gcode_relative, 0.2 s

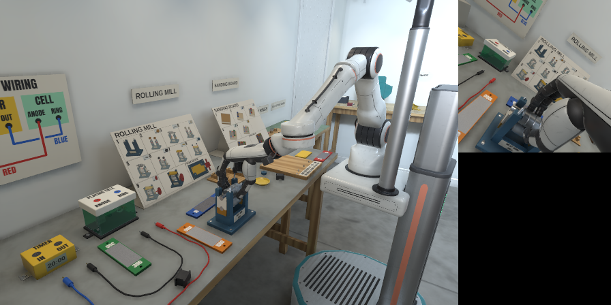R 277 645 116, 26 4 -97, 96 12 26, 35, tips 21 37 177, 34 93 179, 9 94 178, -14 61 79, -31 59 73. Base. Camera -262 1239 527, 64 -69 -33, -73 -68 0

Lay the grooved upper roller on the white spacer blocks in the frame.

G91 G1 X0.0 Y0.0 Z0.0 A0.0 B0.0 C0.0 S44.3
M100 (thumb) -0.1 -5.5 0.1
M100 (index) 0.0 5.8 0.0
M100 (middle) 0.0 6.3 0.1
M100 (ring) 0.3 -1.0 3.9
M100 (little) -0.6 -0.4 2.9
